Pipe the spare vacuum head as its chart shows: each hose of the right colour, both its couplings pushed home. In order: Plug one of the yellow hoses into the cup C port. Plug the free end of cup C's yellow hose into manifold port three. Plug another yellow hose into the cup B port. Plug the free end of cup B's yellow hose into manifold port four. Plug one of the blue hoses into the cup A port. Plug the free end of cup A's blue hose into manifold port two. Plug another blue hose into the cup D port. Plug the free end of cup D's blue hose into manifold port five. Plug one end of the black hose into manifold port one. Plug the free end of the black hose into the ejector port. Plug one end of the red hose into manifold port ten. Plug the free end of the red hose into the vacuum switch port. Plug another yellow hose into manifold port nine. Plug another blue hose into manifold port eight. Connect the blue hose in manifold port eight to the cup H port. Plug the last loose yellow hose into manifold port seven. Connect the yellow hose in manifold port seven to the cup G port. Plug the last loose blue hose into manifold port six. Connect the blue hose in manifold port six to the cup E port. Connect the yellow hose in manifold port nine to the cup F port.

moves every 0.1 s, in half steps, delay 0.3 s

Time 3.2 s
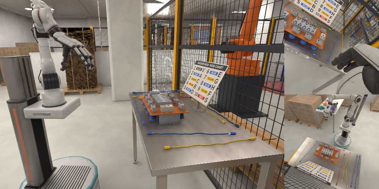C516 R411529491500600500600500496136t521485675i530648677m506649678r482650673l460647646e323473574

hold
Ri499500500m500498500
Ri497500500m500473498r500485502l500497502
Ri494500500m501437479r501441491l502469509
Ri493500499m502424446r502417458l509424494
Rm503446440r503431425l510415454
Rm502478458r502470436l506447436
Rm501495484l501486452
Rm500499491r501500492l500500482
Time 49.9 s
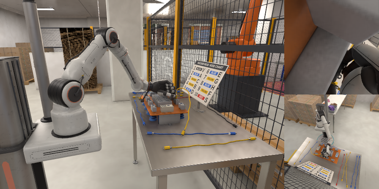C516 R562589543584523450550506586000t523553654i527580657m509564589r486561580l469559572e456490487

hold
hold
R498502493
R499492496
R499490496
hold
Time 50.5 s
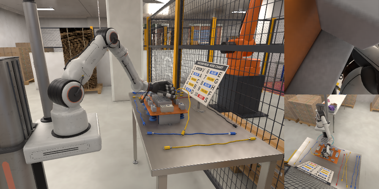C516 R561590543583524450550506586000t523553654i526580657m509564589r486561580l469559572e456490487

hold
hold
R493500494
R492506492
R492510492
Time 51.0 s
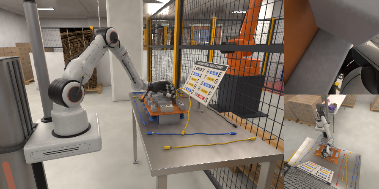C516 R562589543583524450550507586000t524553655i526580657m509564589r486561580l469559572e455489487

R494514492
R492514492
hold
hold
hold
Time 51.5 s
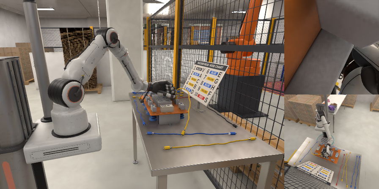C516 R561589543583523450550506586000t523553655i526580657m509564589r486561580l469559572e456490488

hold
R496504493t502511495i503488494
R499498496t501500500i500499500
R499496496t500499500i500501500
Rt500498500i499502500
Rt500498500i500502500
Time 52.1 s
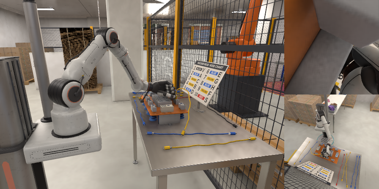C516 R562589543583524450550507586000t523553655i526580657m509564589r486561580l469559572e456490487

R499498498t500497500i500503500
R489496503t500492499i499509499m500498506r500497504l501498504
R477494510t500489500i498511499m500499508r500498504
R469488517t501492500i499508499m500500508r500497509l501498508
R467482516502496501500i500503500m500500509r500500506l501499506
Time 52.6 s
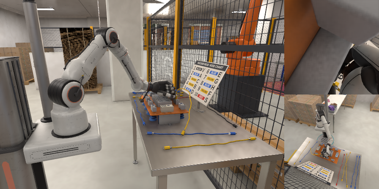C516 R561589543583524450550507586005t523548655i525586657m509563591r486560581l469558573e455489487

R466476510506486502500m500499507r500499504
R469472498512474503500m500499506r500500503l500500502
R471472484513464505500r500500503l500500503
R472474474514462508500r500500503
R472478466514462510500r500500502
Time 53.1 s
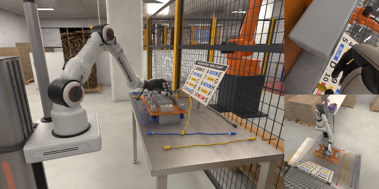C516 R553585547587526457543505590017t524540655i524594656m509562603r486558589l470556581e451486486

R476480457512464509500r500499502l501499501
R482484450510468511500
R484486448509470513500
R487490445507472512500
R489492439505474512500
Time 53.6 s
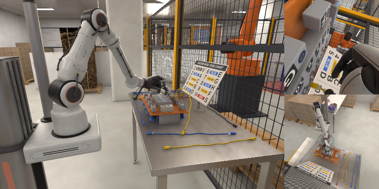C516 R546580541593535493510495599016t524540655i525594656m509562605r486557593l470555584e447471467

R492492436503476513500
R494490434501478513500
R497492433498478514500
R498496429498480514500
R503496424496480515500
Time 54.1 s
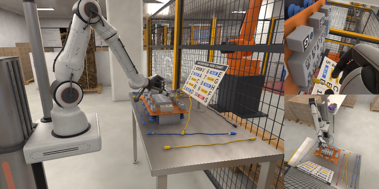C516 R542577527587545520483490598017t524540655i525594656m509562605r486557594l470555585e443464447

R506496421494480517500
R511494416491480518500
R512496412489478520500
R517496403484478523500
R522498390479476526500
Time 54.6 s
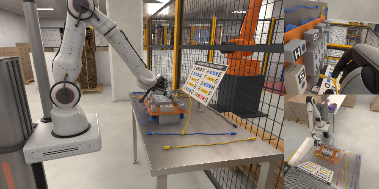C516 R541576508574557535464490593017t524540655i525594656m509562605r486557594l470555585e442462437

R526498383475476526500
R527496379472476530500
R526494383470478529500
R524496391471480525500
R519498412474484520500
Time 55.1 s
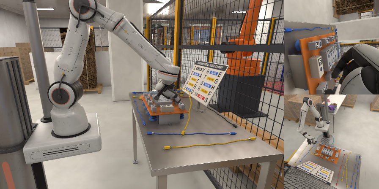C516 R545576481550577539444495583017t524540655i525594656m509562605r486557594l470555585e451465431

R512498439480490515500
R505498466487496509500
R502498486
hold
R498498499498500499500
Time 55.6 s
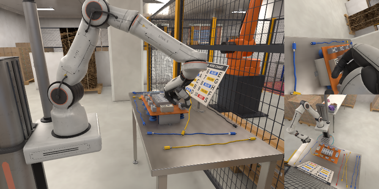C516 R549576461532590530434499575017t524540655i525594656m509562605r486557594l470555585e461470427

R498500499
R507512504497496503500
R518530511492490506500
R532556521487484511500
R542578528481480516500
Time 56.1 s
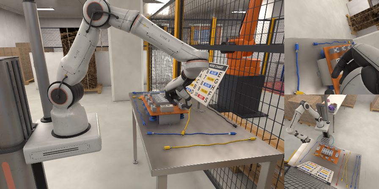C516 R549577460531591528433500575017t524540655i525594656m509562605r486557594l470555585e462470427

R544588528479480519500
R539590527477480519500
R526574521480482513500
R513554514485488509500
R503526505491494502500
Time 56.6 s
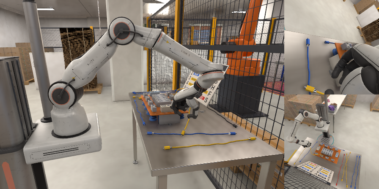C516 R558596465513598518422499562017t524540655i525594656m509562605r486557594l470555585e483486432

R499508502
hold
R499498498
hold
R494510498
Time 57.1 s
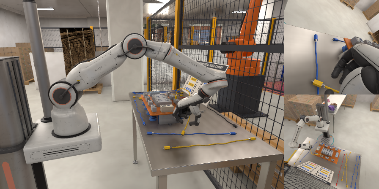C516 R561606468506599509417500555017t524540655i525594656m509562605r486557594l470555585e493500438

R488526499
R484538498
R486542498
R490540499
R494534500
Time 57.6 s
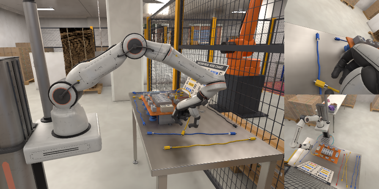C516 R559610467506599509417500555017t524540655i525594656m509562605r486557594l470555585e494500438

R496526501
R498520499
R498510499
hold
hold
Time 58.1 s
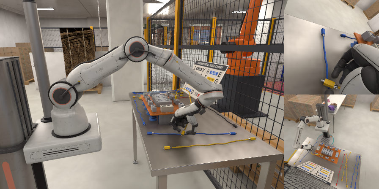C516 R558620468506599509417500555017t524540655i525594656m509562605r486557594l470555585e495503438

hold
hold
hold
hold
R499498502
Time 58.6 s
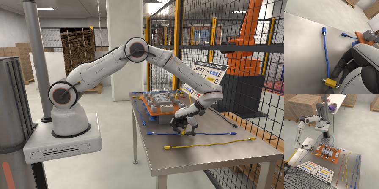C516 R558621468506599509417500555017t524540655i525594656m509562605r486557594l470555585e496504438

hold
hold
hold
Rt500504500i500496500
Rt500505500i500495500
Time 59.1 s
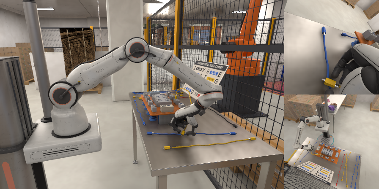C516 R558621468506599509417500555017t524540655i525594656m509562605r486557594l470555585e496504439

Ri500495500
Ri501495500
Rt500501500i501495500
Rt500502500i501495500
Rt500503500i500495500
Rt500504500i500495500
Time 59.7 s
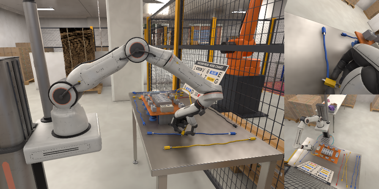C516 R558621468506599509417500555008t525545655i525586657m509562605r486557594l470555585e496504439

Rt500504500i500495500
Rt500504500i501495500
Rt500501499i500498499
Rt501503497i501497497m500500497r500500497l500501497
Rt501505497i501495496m500499495r500500496l501501496
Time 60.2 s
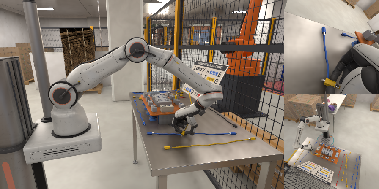C516 R558621468506599509417500555002t524548655i526581657m509562605r486557594l470555585e496504439

Rr500500496
Rt501506498i501494498m500500495r500500496l501501496
Ri501495498m500500495r500500496
Rr500501496l501501497
Rm500500496r500501496l500501497
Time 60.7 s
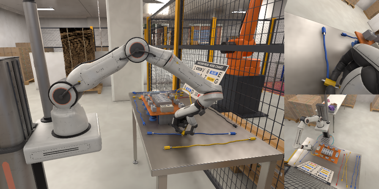C516 R558621468506599509417500555000t525549654i526580656m509561600r486557589l470556580e496504439

Rm500500496r500501496l500501497
R498496499t501510496i501491496m500501497l500501497
R496490499t502518492i503484491m500502498r499502498
R496486499t503523488i504479487m500502498r499502498l500501499
R499484498l500501499
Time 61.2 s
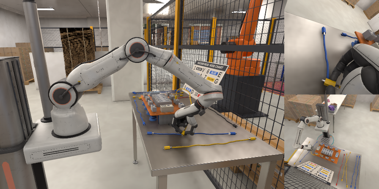C516 R558621468506599509417500555000t525549654i526579656m509561593r486558583l470558575e496504439

R499480498t504522489i503478487m500501498r500502498l500501499
R496472499502502499500t504522489l500500499
R493458504507506496500l500500499
R489436512514512493500
R481414524521518491500
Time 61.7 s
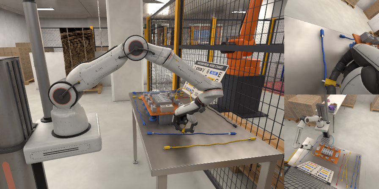C516 R557616468507599509417500556000t524551654i526579656m509564590r486561580l469560573e494501438

R473400539523520490500
R468396552525520490500
R466398561525520490500
R464402567525518490500
R461402572527516491500
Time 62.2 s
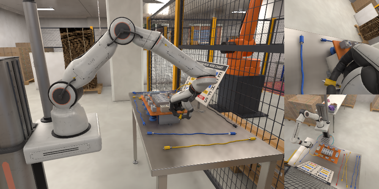C516 R553593477519595525427497568000t524551654i526579656m509564590r486561580l469559572e478482435

R460404576527516491500
R461408579525516490500
R462412583525516490500
R461418585527516491500
R462422589527516491500
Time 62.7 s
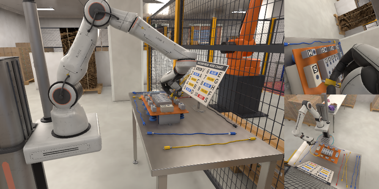C516 R544567497534585540439488579000t524551654i526579656m509564590r486561580l469559572e455467436

R462428598526514488500
R468442607522512485500
R476470616517512484500
R486504616509510482500
R494542604499506479500
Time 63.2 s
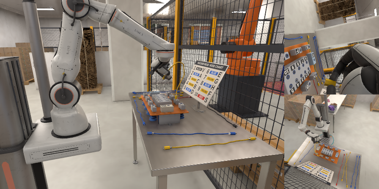C516 R536547524549571550450477583000t524551654i526579656m509564590r486561580l469559572e436461437

R497570582491504477500
R499588562485500478500
R499588543484498481500t505523489i504479488m500500499r499500499
R499572527487498486500
R498548514492498492500
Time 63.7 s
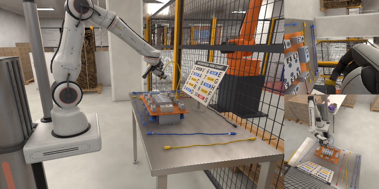C516 R535559548565563543452490587000t524551654i526579656m509564590r486561580l469559572e440463445

R498520506
R498502499498500499500
R499498498500500500500
hold
hold
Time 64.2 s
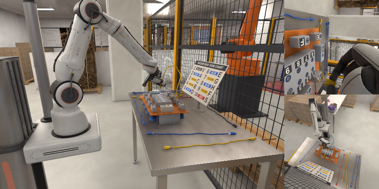C516 R536570552569562538451500587000t524551654i526579656m509564589r485561579l468559572e445465450

hold
R500500500503500497500
R502504501506500493500
R506512502509500488500
R510518503511502482500
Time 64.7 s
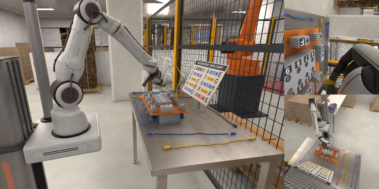C516 R536570553569561539451500587000t524551654i526579656m509564589r485561579l468559572e445465451

R511524505514502479500
R513532505516502479500
R515538504513500483500
R514542504510500486500
R510538503
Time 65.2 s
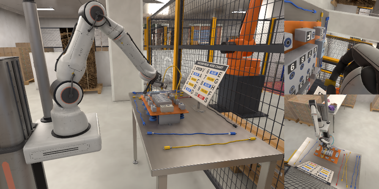C516 R540576555578545544452497588000t524551654i526579656m509564589r485561579l468559572e451468455

R504528501
R501514498501500498500
hold
R497498497
Rt506522489i504479487
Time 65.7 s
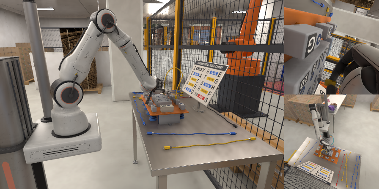C516 R542584556581538545452497588000t524551654i526579656m509564589r485561579l468559572e458474460

hold
hold
hold
R499496496
hold
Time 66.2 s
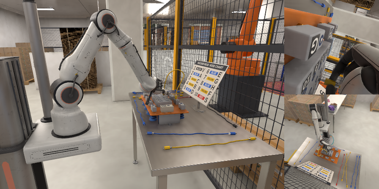C516 R542584556581538545452497588000t526551654i526579656m509564589r485561579l468559572e458474461

hold
hold
hold
hold
hold
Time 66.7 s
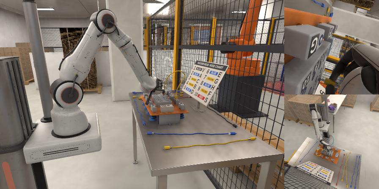C516 R542584556581538545452497588000t526551654i526579656m509564589r485561579l468559572e458474460

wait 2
R501504496
R502510494
R502512494
R499508496
R499504498
R499502498
R497502495
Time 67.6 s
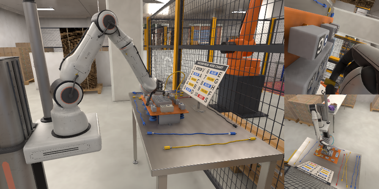C516 R543586555581538545452497588000t526551654i526579656m509564589r485561579l468559572e460475461

R494502492
R495504495
R499506498
R499508498
R497508495
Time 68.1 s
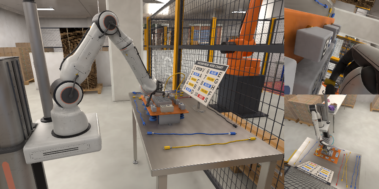C516 R542587555581538546452497588000t526551654i526579656m509564589r485561579l468559572e460475461

hold
hold
hold
R498510493
R498514493
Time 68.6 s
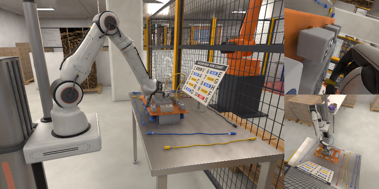C516 R542588555581537546452497588000t526551654i526579656m509564589r485561579l468559572e461476462

R499518496
R501520496
R499522496
R496522493t502522489i504478487
R498516493
